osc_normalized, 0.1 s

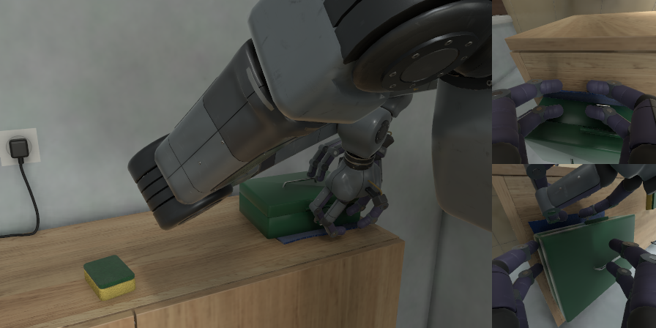R 636 -185 85, 1 57 -83, 17 81 56, 116, tips 22 -68 176, 22 68 176, -22 68 176, -22 -67 176. L 552 -144 25, 31 -14 -94, 7 99 -13, 34, tips 22 27 156, 22 -26 156, -22 -26 156, -22 28 156. Camera -179 469 450, 86 -43 -29, -45 -89 0

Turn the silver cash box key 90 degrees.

[-0.007, -0.070, 0.046, 0.000, 0.000, 0.000, -0.78, 0.000, -0.037, 0.003, 0.000, 0.053, 0.000, 0.000, 0.053, 0.000, 0.000, -0.052, 0.000, -0.008, -0.007, 0.051, 0.009, -0.001, 0.000, 0.51, 0.000, 0.011, -0.002, 0.000, -0.011, -0.001, 0.000, -0.011, -0.001, 0.000, 0.009, -0.004]
